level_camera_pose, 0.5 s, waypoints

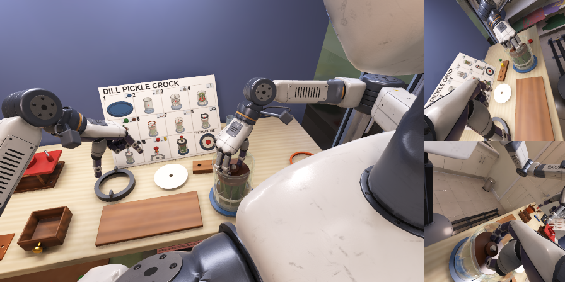R 50 473 463, 1 100 -1, -76 0 -66, 36, tips 15 22 124, 24 73 125, 7 72 125, -10 41 62, -22 40 56. L -244 404 424, 0 100 1, -70 0 -71, 71, tips 16 12 123, 15 -105 124, 6 -44 74, -10 -40 66, -21 -39 60. Base. Camera 621, -1 63 78, 100 2 0
R512618366501600499424500434036t500500500i500500500m500500500r500500500l500500500 L439601356500600501430500429071t500500500i500500500m500500500r500500500l500500500 B500500500

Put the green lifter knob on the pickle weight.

R516605380501600499415500448030t501501500i500497500m500499500r500500504l501500503 Li501500500m500501499
